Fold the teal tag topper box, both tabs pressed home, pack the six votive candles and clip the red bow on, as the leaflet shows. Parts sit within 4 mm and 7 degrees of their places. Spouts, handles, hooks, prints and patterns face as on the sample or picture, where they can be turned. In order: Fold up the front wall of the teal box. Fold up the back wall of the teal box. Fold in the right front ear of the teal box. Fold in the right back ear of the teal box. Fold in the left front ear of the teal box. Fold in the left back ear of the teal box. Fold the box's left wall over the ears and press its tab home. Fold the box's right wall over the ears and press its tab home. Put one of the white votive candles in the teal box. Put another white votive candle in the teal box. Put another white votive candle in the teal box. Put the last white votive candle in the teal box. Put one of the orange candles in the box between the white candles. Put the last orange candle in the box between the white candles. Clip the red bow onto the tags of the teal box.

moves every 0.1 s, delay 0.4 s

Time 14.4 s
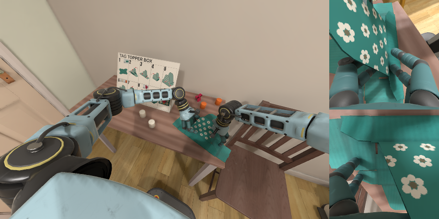C548 R565640322500600500426499567085t519448631i519549631m481549631r481448631e593547261 L540631330548576456430504429023t519520631i519481631m481480631r481520631e444576324 E527548

Ri500499501 L490493488499500496500
Rt500500501r500503501 L484494481502501491500
L481498475507501486500r500501500
Rr500503500 L479503473510501483500
Rr500504500 L480505473511501483500
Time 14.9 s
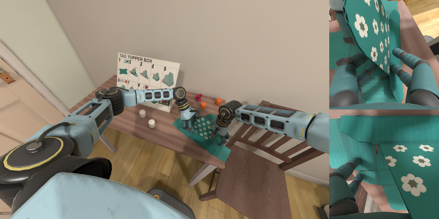C548 R565640322499600500426499567085t519448631i519549631m481549631r481448631e593547261 L540632330548576456433499426030t519523631i519477631m481477631r481523631e446575324 E527548

Rt500502500i500498500m500498500r500505500 L486504480509501487500
hold
hold
Rt500501501i500499501m500499501
Rr500504501
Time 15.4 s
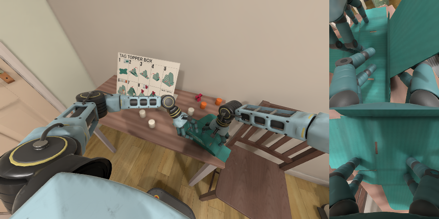C548 R565640322500600500426499567085t519448631i519549631m481548631r481448631e593547261 L533632321561570464434519427032t519524631i519476631m481476631r481524631e430577321 E527548

Rm500500501
hold
Ri500500501r500503500
Ri500499500m500499500r500504500
Ri500498500 L500500499
